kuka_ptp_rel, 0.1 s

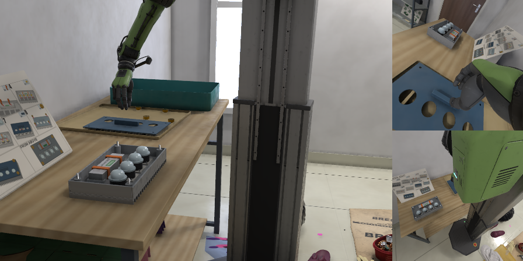R joints -59 48 43 57 44, -51 -554 101, 0 6 -100, 99 12 1, 28, tips 15 25 124, 24 68 125, 7 68 125, -10 40 66. Torso joints 917. Base. Camera 1296 249 461, -90 -34 -28, -36 93 2

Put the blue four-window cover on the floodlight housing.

PTP_REL {A1 0.04, A2 -0.02, A3 -0.07, A4 0.00, A5 -0.01}
SET_torso({t1 -10.2})
